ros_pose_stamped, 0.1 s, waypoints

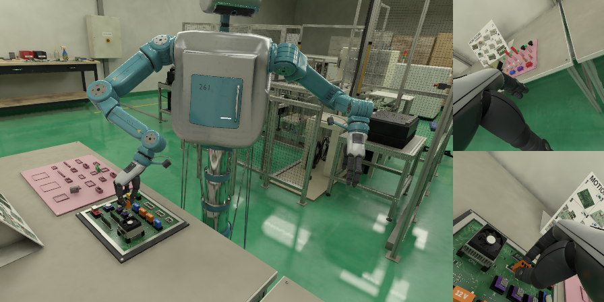R 418 -216 86, 5 -3 -100, 81 -58 6, 0, tips 15 36 124, 16 58 125, 7 45 62. L 256 491 229, 0 0 -100, -100 0 0, 96, tips 15 12 123, 21 -106 124, 4 -106 125. Base. Camera 1145 243 622, -91 -16 -38, -20 98 6
right_pose: {position: {x: 0.4177, y: -0.2163, z: 0.0864}, orientation: {x: 0.890, y: 0.455, z: 0.016, w: 0.026}}
right_gripper: {position: 0.0002}
right_thumb: {thumb_x: 0.0150, thumb_y: 0.0359, thumb_z: 0.1243}
right_index: {index_x: 0.0159, index_y: 0.0575, index_z: 0.1253}
right_middle: {middle_x: 0.0066, middle_y: 0.0448, middle_z: 0.0625}
left_pose: {position: {x: 0.2563, y: 0.4914, z: 0.2291}, orientation: {x: 0.707, y: -0.707, z: 0.000, w: 0.001}}
left_gripper: {position: 0.0960}
left_thumb: {thumb_x: 0.0152, thumb_y: 0.0120, thumb_z: 0.1231}
left_index: {index_x: 0.0212, index_y: -0.1056, index_z: 0.1242}
left_middle: {middle_x: 0.0041, middle_y: -0.1062, middle_z: 0.1253}
base: {forward: 0.0000, left: 0.0000, turn_left: 0.000}

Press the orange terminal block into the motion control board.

right_pose: {position: {x: 0.4022, y: -0.1695, z: 0.0834}, orientation: {x: 0.899, y: 0.436, z: 0.015, w: 0.027}}
right_gripper: {position: 0.0000}
right_thumb: {thumb_x: 0.0159, thumb_y: 0.0489, thumb_z: 0.1200}
right_index: {index_x: 0.0178, index_y: 0.0454, index_z: 0.1211}
right_middle: {middle_x: 0.0066, middle_y: 0.0448, middle_z: 0.0623}
left_pose: {position: {x: 0.2569, y: 0.4908, z: 0.2291}, orientation: {x: 0.707, y: -0.707, z: 0.000, w: 0.000}}
base: {forward: -0.0001, left: -0.0003, turn_left: 0.000}
